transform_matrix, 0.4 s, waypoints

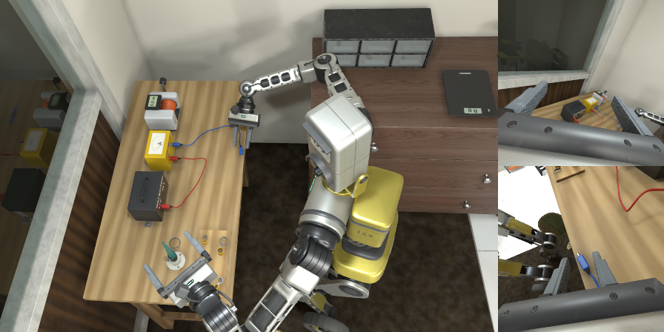R 449 -189 39, -11 75 -66, 99 14 0, 40. L 359 377 453, 87 -48 -7, -47 -88 10, 110. Base. Camera -36 609 1503, 25 -43 -87, -92 -37 -8
right matrix: -0.088 0.990 -0.107 0.449 0.651 0.138 0.747 -0.189 0.754 -0.004 -0.657 0.039; gripper: 0.040
left matrix: 0.108 -0.472 0.875 0.359 0.052 -0.876 -0.479 0.377 0.993 0.097 -0.070 0.453; gripper: 0.110
base: 0.000 0.000 0.000

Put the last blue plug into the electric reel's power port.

right matrix: -0.085 0.992 -0.095 0.449 0.651 0.127 0.748 -0.183 0.754 0.002 -0.656 0.018
